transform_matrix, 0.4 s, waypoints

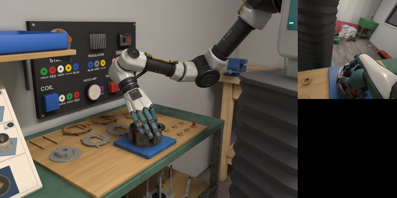R 328 -291 74, -34 9 -93, 10 99 6, 49, tips 19 34 125, 20 57 126, 4 139 114, -16 134 108, -35 118 91. Base. Camera 654 476 405, -36 -89 -27, -93 37 1
matrix: -0.934 0.099 -0.343 0.328 0.073 0.993 0.090 -0.291 0.350 0.059 -0.935 0.074; gripper: 0.049; thumb: 0.019 0.034 0.125; index: 0.020 0.057 0.126; middle: 0.004 0.139 0.114; ring: -0.016 0.134 0.108; little: -0.035 0.118 0.091
base: 0.000 0.000 0.000

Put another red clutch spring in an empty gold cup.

matrix: -0.934 0.100 -0.342 0.328 0.071 0.993 0.095 -0.291 0.349 0.064 -0.935 0.062; gripper: 0.034; thumb: 0.019 0.040 0.123; index: 0.020 0.052 0.124; little: -0.034 0.118 0.091
